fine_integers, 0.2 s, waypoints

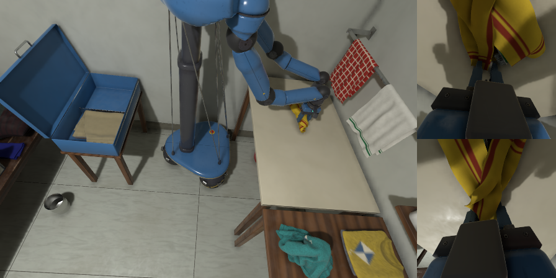R 588 -113 308, 0 0 -100, 100 0 0, 39. L 650 18 294, 5 -6 -100, -70 71 -8, 21. Base. Camera -56 -966 1215, 6 58 -81, 99 3 10
58804,-11343,30818,22227,22145,10,3911,64969,1823,29387,-11826,28792,-1133,2082,0,0,0

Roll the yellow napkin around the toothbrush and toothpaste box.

58802,-11351,30631,22274,22167,-75,3256,65072,1785,29348,-11802,28737,-1228,1782,11,-5,-1
